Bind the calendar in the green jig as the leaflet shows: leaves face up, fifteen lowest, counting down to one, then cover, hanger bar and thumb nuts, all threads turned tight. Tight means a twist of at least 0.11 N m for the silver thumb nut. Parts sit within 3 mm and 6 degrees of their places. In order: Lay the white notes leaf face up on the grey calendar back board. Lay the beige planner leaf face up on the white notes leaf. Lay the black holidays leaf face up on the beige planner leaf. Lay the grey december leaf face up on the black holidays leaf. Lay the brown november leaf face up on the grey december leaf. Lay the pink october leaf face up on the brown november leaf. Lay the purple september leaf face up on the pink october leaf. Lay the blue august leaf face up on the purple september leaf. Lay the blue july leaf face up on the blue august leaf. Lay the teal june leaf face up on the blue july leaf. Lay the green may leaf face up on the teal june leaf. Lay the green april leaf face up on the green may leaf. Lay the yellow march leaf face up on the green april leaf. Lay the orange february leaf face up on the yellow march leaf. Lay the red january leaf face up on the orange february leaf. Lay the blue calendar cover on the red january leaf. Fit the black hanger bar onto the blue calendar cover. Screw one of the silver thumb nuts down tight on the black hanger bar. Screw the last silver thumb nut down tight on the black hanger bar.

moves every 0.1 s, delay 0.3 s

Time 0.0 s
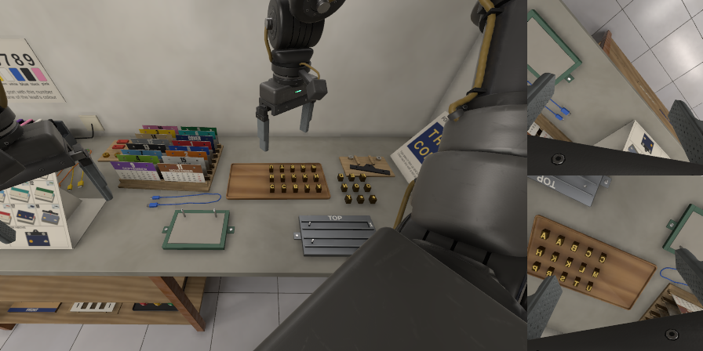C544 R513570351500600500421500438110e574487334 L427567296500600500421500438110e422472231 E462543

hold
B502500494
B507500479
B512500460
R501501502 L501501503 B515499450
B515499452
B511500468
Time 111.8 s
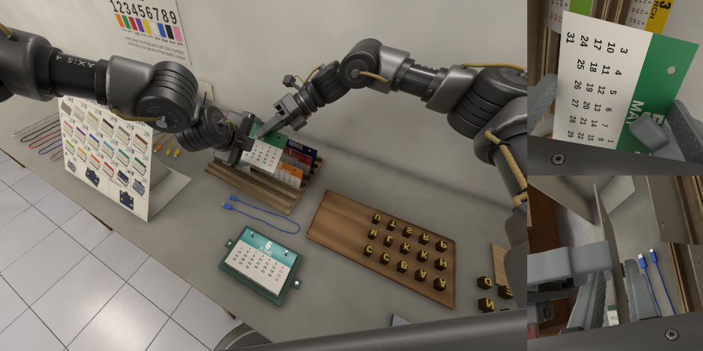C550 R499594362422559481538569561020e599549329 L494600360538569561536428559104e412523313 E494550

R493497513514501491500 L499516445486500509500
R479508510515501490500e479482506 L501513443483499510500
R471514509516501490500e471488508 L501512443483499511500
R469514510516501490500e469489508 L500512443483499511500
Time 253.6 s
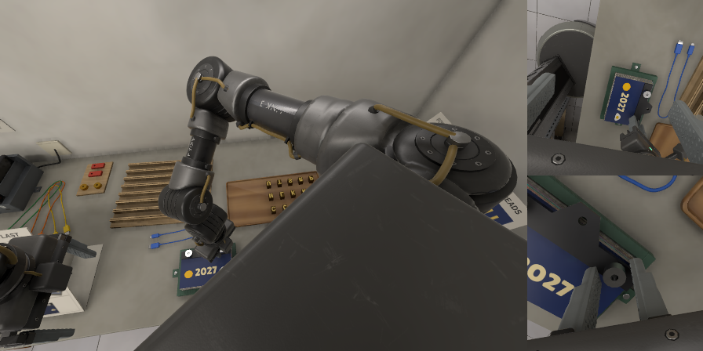C557 R469670294500600500533500594030e479567344 L422606259500600500486500599110e380502229 E456556

R500500500500439500500e504506502
R500500500500439500500
R500500500500438500500
R500500500500438500500e498497499
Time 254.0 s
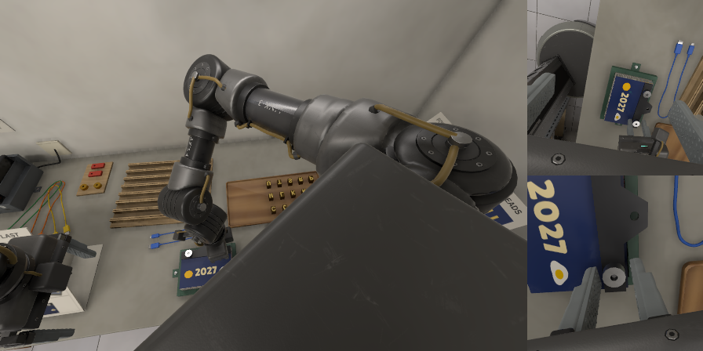C557 R469670294500600500453500588030e478566344 L422606259500600500486500599110e380502229 E456556

R500500499500439500500e502503501
R500500499500439500500
R500500499500439500500
R500500500500439500500
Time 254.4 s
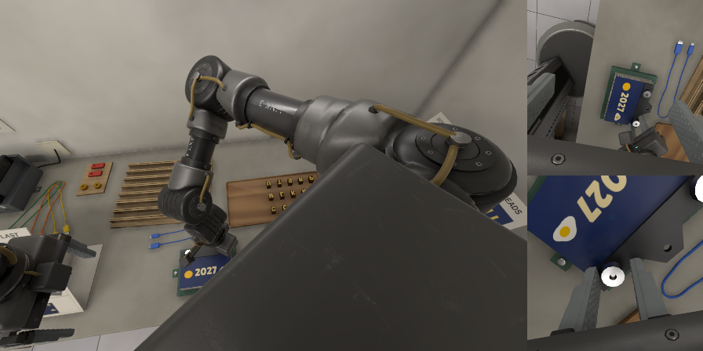C557 R469670294500600500403500524030e479567344 L422606259500600500486500599110e380502229 E456556

R500500500500438500500
R500499500500452499500
R501499499500474499500
hold
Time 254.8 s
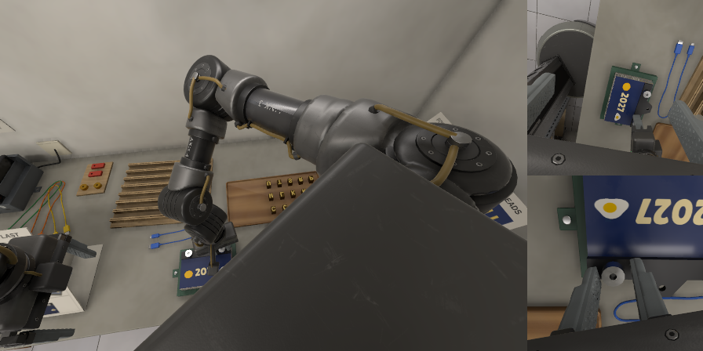C557 R469670294500600500417500445030e478565344 L422606259500600500486500599110e380502229 E456556

R500500500500499500500
hold
hold
R500500500500500500480
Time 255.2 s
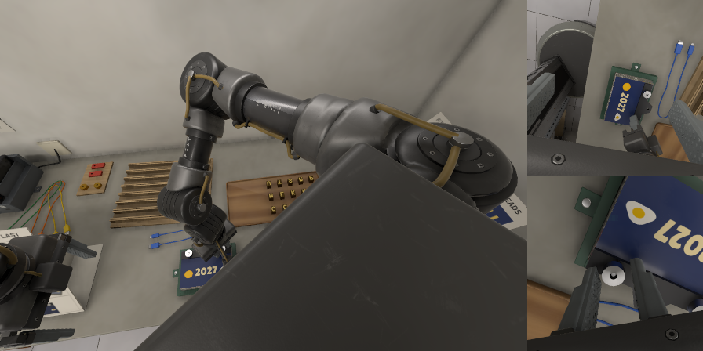C557 R469670294500600500431500427030e477564343 L422606259500600500486500599110e380502229 E456556

hold
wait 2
R500500499500504501500
R500500499500523501500
R500500499500545500500e504506503
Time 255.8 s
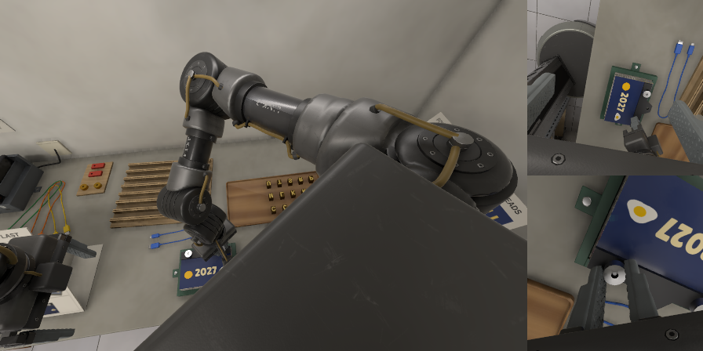C557 R469670294501600500432500427019e477564343 L422606259500600500486500599110e380502229 E456556

R500500500499558500500
R500500500499561500500
R499500500500562500500e505507503
R499500500500561500500
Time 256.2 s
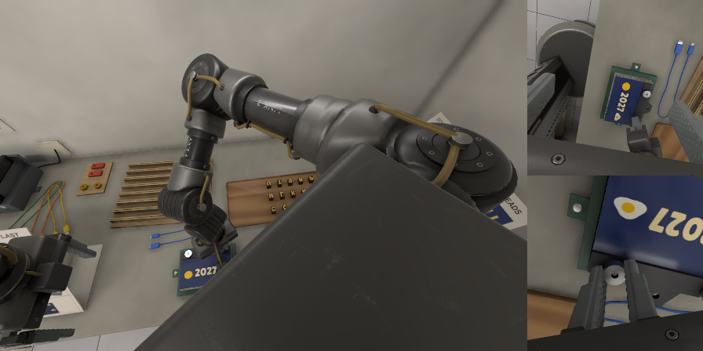C557 R469670294500600500409500458019e478566344 L421606259500600500486500599110e380502229 E456556

R500500500500561500500
R500500500500561501500
R500500500500561500500
R500500500500561500500e504507501
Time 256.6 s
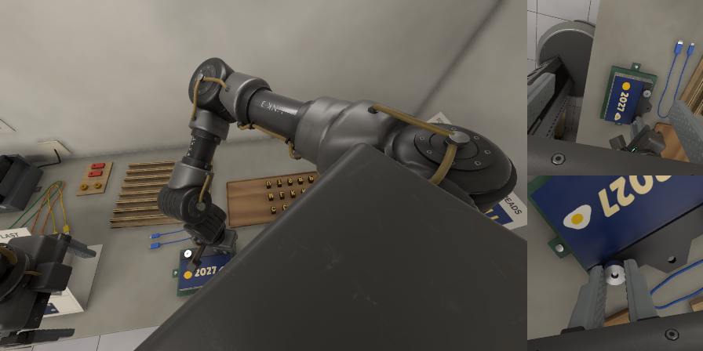C557 R469670294500600500408500539019e481570345 L421606259500600500486500599110e380502229 E456556

R500500500500561500500
R500500500500562500500
R500500501501561500500
R500500501501561500500
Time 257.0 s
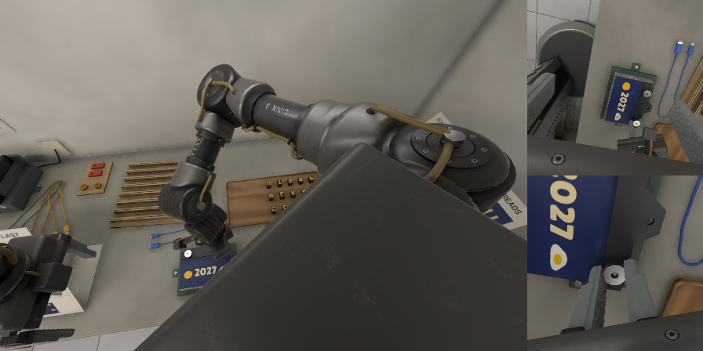C557 R469670294500600500466500594019e483573346 L421606259500600500486500599110e380502229 E456556

R500500500500561500500
R500500500500561500500e504506501
R501500500500561500500e501502500
R501500500500561500500e496495498
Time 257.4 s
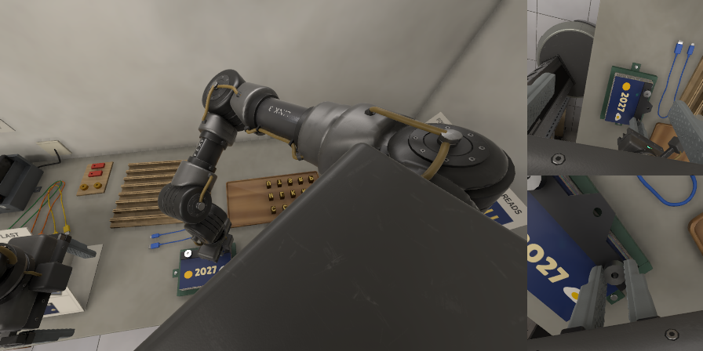C557 R469670294500600500546500589019e486577347 L422606259500600500486500599110e380502229 E456556

R501500500500561500500
R501500500500562500500e500502498
R501500500500562500500e501503499
R500500499500562500500e496495498
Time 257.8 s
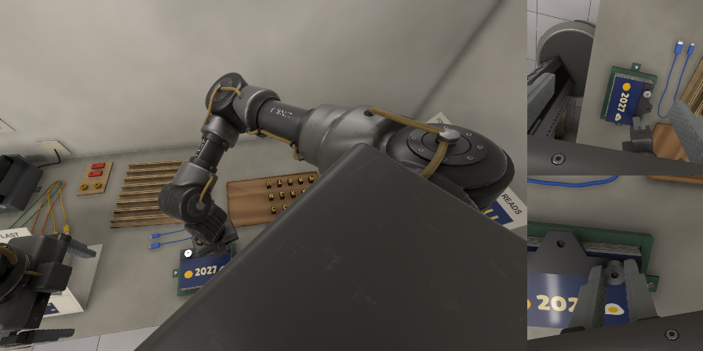C557 R470670294500600500597500526019e485576347 L422606259500600500486500599110e380502229 E456556

R500500499500561500500
R500500499500561500500e500502499
R500500499500561500500
R500500499500561500500e499500499
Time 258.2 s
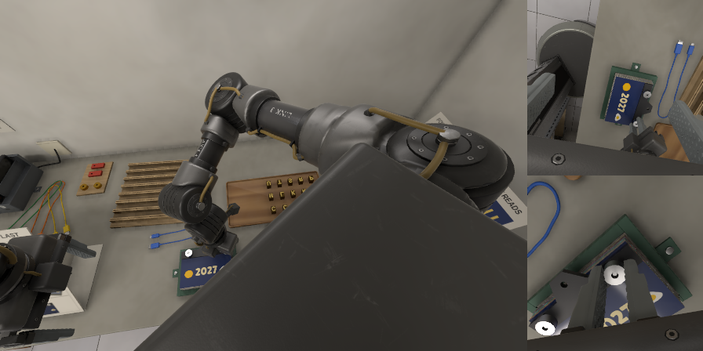C557 R470671294500600500584500446019e485576347 L422606259500600500486500599110e380502229 E456556

R500500499500562500500e497496499
R500500499500557500511
R500500499500538500500
hold
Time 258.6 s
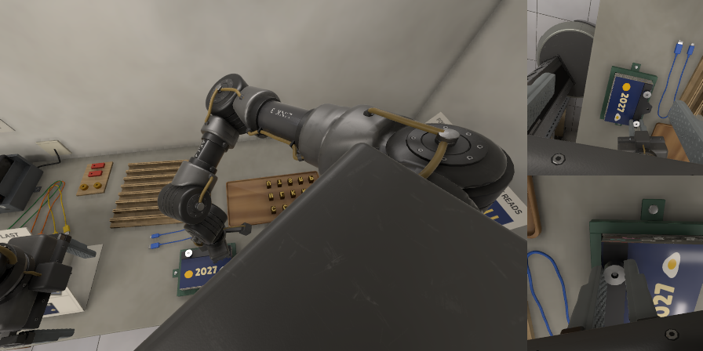C557 R469670294500600500517500402019e485577347 L422606259500600500486500599110e380502229 E456556

hold
R500500501500496500500
R500500500500478500500e497495499
R500500500500457500500
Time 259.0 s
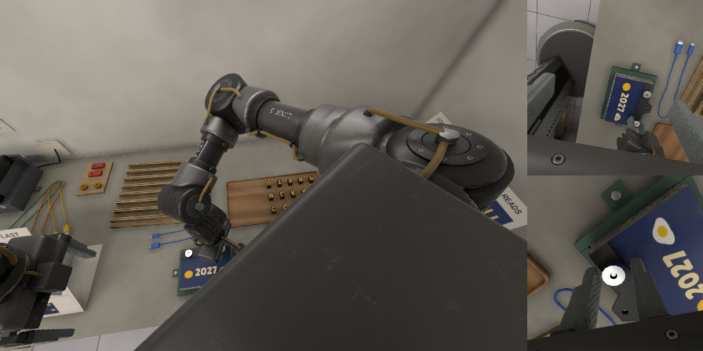C557 R469670294500600500474500404030e486577347 L422606259500600500486500599110e380502229 E456556

R500500500500444500500
R501500500500441500500e495492499
R501500500500441500500
R501500500500441500500
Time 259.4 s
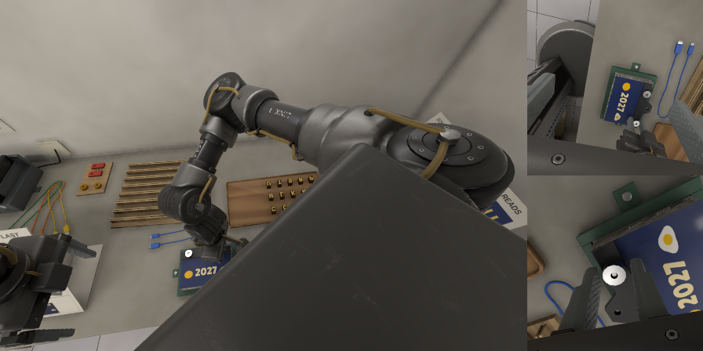C557 R469671294500600500510500401030e484576346 L422606259500600500486500599110e380502229 E456556

R500500500500441500500e494491498
R500500500500441500500
R500499500500441500500
R500499501500441500500
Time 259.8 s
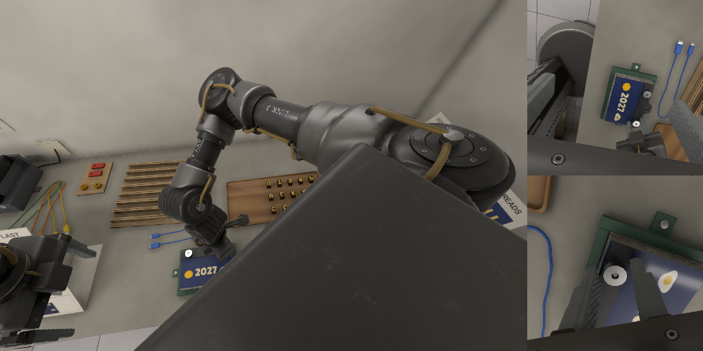C557 R470671294500600500578500438030e482572346 L422606259500600500486500599110e380502229 E456556

R500500501500441500500e494490497
R500500501500440500500
R500500500500440500500
R500500500500441500500e499499498
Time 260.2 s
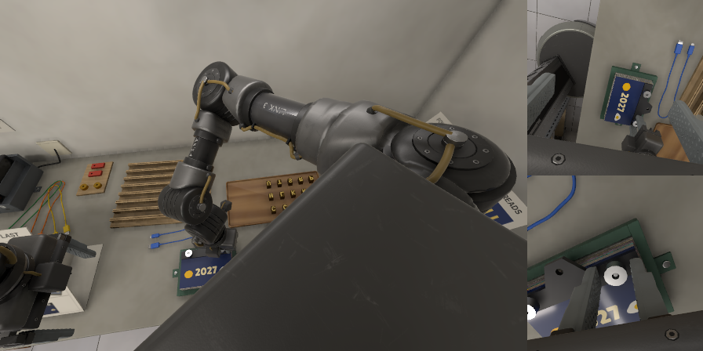C557 R470670294500600500599500513030e480569345 L422606259500600500486500599110e380502229 E456556

R499500500500442500500e502502501
R500500500500441500500
R500500500500441500500
R500500500500441500500e499498500
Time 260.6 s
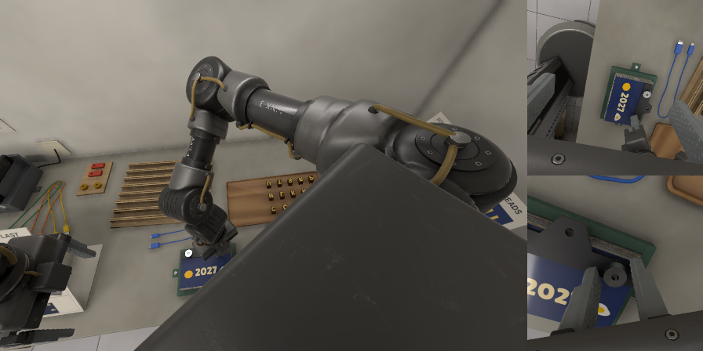C557 R470671294500600500560500580030e479567345 L422606259500600500486500599110e380502230 E456556

R499499500500441500500e502503501
R500500500500441500500
R500500499500441500500
R500500499500440500500e501501501
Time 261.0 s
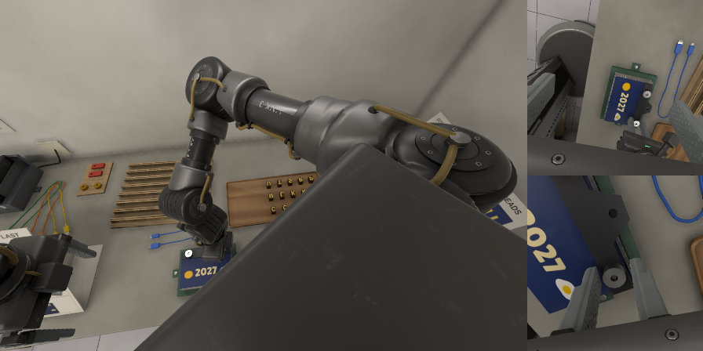C557 R469671294500600500484500599030e479567344 L422607259500600500486500599110e380502229 E456556

R500499500500441500500
R500500500500441500500
R500500500500441500500
R500500499500440500500e501503500
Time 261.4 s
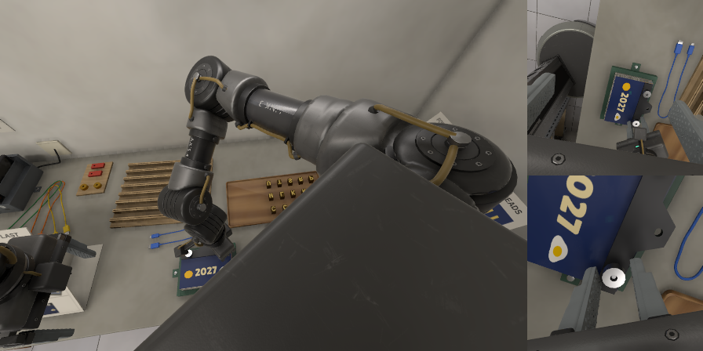C557 R469671294500600500418500557030e479568345 L422606259500600500486500599110e380502229 E456556

R501500500500441500500
R501500499500445500500
R500499500500463500500
R500500500500484500500
